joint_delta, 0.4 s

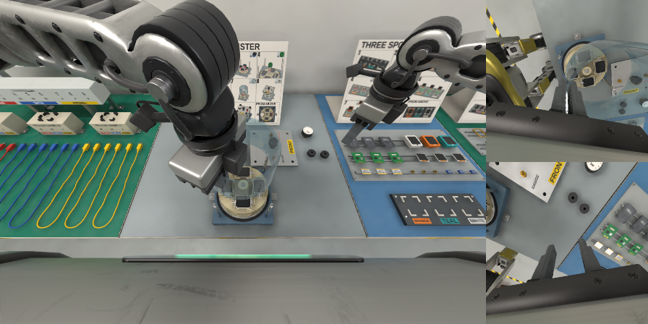R joints 85 66 -87 113 -92 90 2, 399 -290 199, 0 0 -100, 71 -71 0, 40. L joints 97 22 -87 133 -81 90 -5, 243 41 252, 0 1 -100, 89 -45 0, 6. Torso joints 468. Base. Head 0 58. Camera 109 0 526, 53 0 -85, 0 -100 0

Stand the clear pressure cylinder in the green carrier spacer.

R500501500501500500500500 L486482484521475490504494 B500500500 E501500
